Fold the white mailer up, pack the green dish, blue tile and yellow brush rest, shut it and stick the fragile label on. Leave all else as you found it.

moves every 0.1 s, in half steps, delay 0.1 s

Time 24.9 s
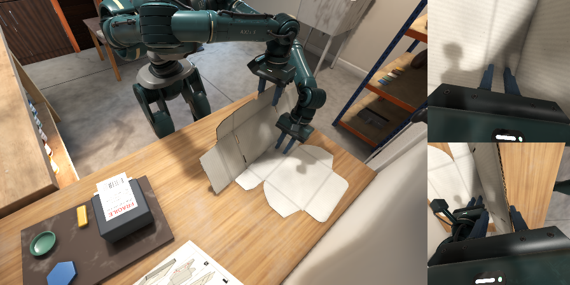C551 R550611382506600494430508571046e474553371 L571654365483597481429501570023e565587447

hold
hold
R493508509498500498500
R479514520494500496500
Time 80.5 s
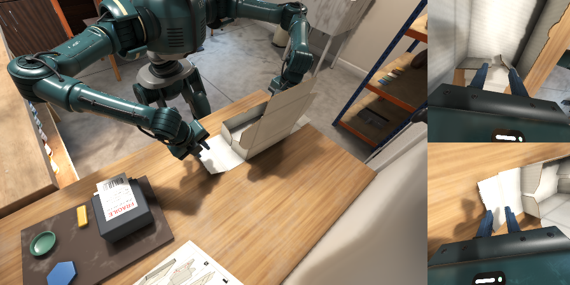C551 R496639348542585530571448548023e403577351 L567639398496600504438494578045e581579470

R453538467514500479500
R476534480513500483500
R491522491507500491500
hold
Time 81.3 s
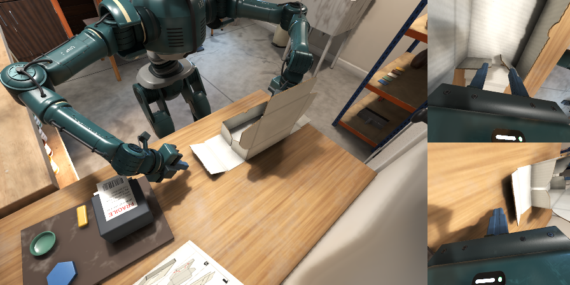C551 R485647340557573539560431541000e393584355 L567639398496600504438494578045e581579470

L513526507
L517526511
L521526510502500498500
L521528510
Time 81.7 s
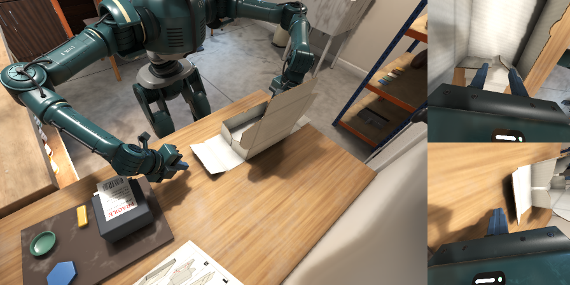C551 R485647340557573539560431541000e393584355 L569639399495600504438494578045e582580471

L519528511
L515528507
hold
hold
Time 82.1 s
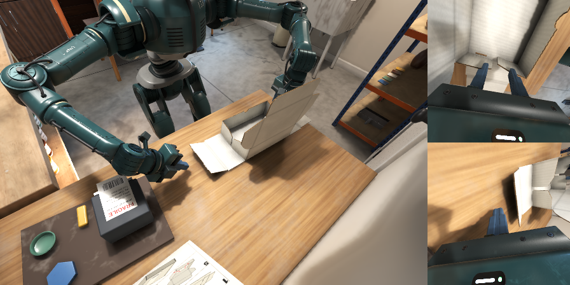C551 R485647340557573539560431541000e393584355 L571639400496600504438494578045e582579472

hold
R512510503502500500500
R527518508502500498500e519500491
R543524517502500496500
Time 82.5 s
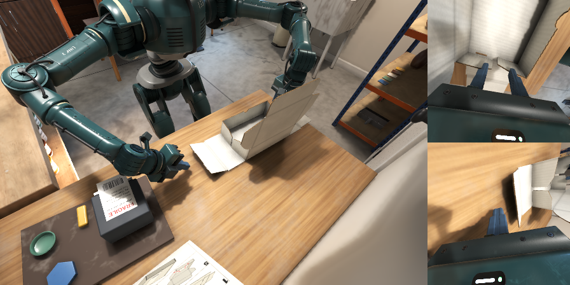C551 R487648341557572539560431541000e394585354 L571639400497600504438495578045e582579472

R556524526504500496500
R563518537
R565508539
R557502536
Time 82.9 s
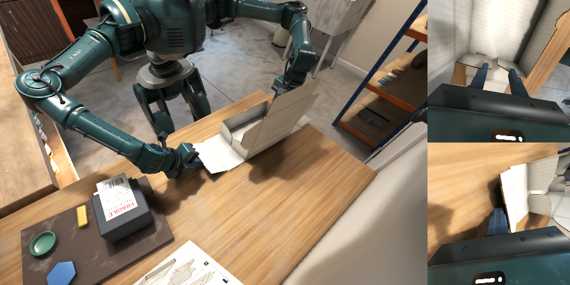C551 R499651348558570541558429540000e402586351 L571639400497600504438495578045e582579472

R549500532e537496489
R538488527e527488492
R532474526500498502531e518484495
R536464527e519478492
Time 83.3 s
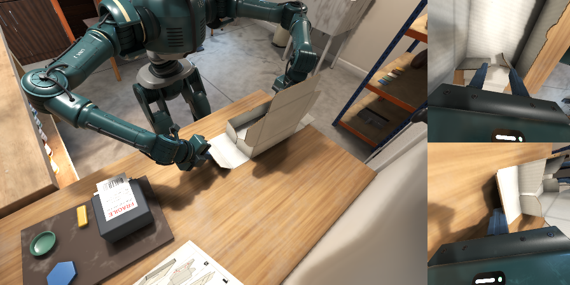C551 R506647352559570540558428539000e407585350 L571639400496600505438494578047e582579472

R547452535500498500540
R553464538500498500540
R561482541502498500540
R561490541502498500540
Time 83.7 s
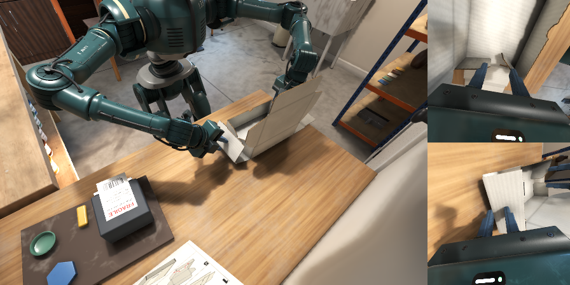C551 R516639360558570540558429540029e413580348 L572639400497600505438494578048e582579472

R555488536498500502520
R549490532491500511500e564460499
R546496529485500519500
R536504519478500522500
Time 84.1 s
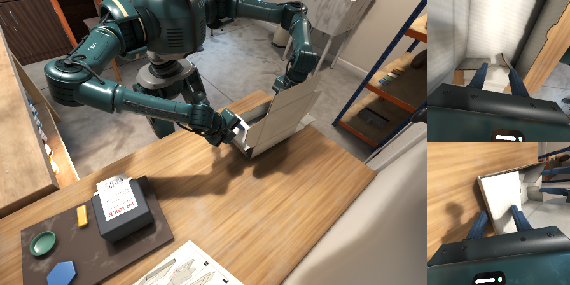C551 R528636368555575537561434543054e425576347 L571639400496600505438493578047e582580472

R523512506471502518496
R516514497469502514500
R512516493467502513497
R507518491467504511500
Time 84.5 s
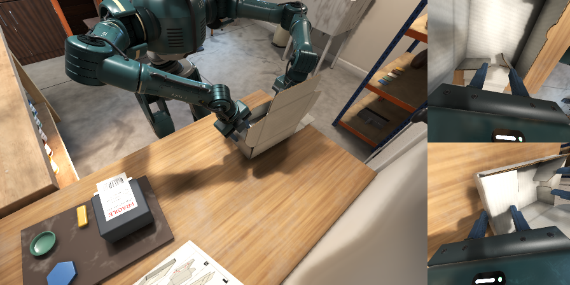C551 R532638369544588519570453554048e439564350 L571639400496600505438493578047e582580472

R507518489467504511495e542468519
R505518488467506511500e537484515
R503518488467508509494e537492515
R501520488466508507500e535498513
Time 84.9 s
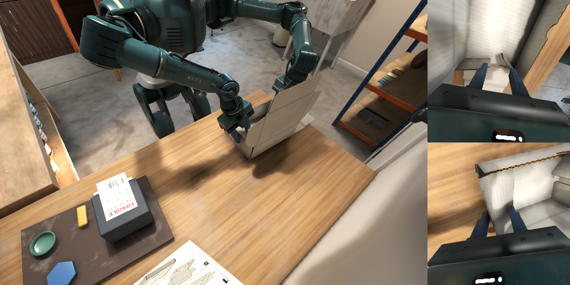C551 R533641368537593494575473560040e448556355 L571639400496600506438493578047e582580472

R499522484466508507490e533506510
R494528478466510505500e533518506
R494526478466510499493e526524502
R494522480468510496500e526522504
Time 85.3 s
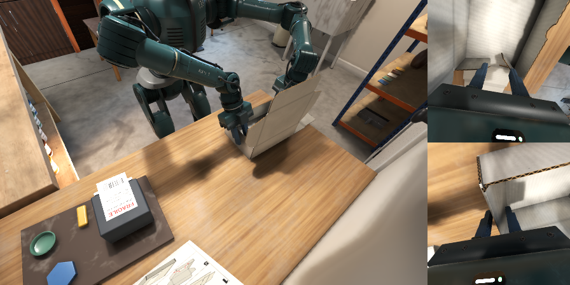C551 R533644366534588468579491560026e455557357 L571639400496600506438493578047e582580472

R490524477472510498476e522524502
R490520479482506499500e512522499
R489516481490504501500e500514496
R491514481494502500500e493514492
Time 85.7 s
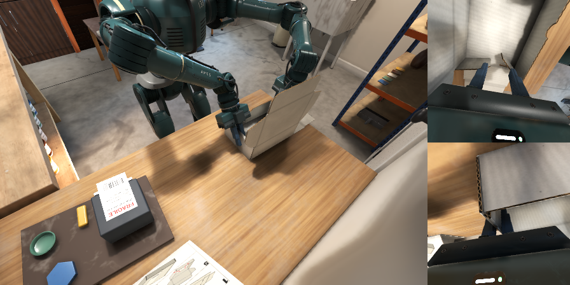C551 R532646364536580452582497558010e459561358 L571639400496600505438493578047e582580471

R489512481e487516489
R489512481e489514491
hold
hold
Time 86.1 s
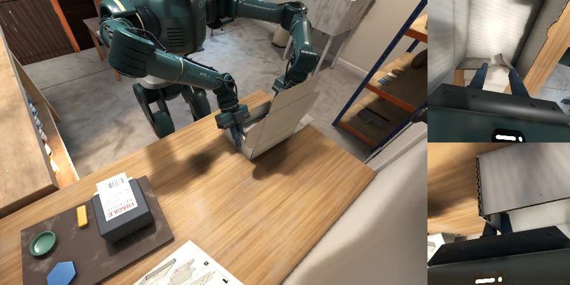C551 R531646363536579451582499557009e459562357 L571639400495600505438493578046e582580471

hold
hold
hold
hold
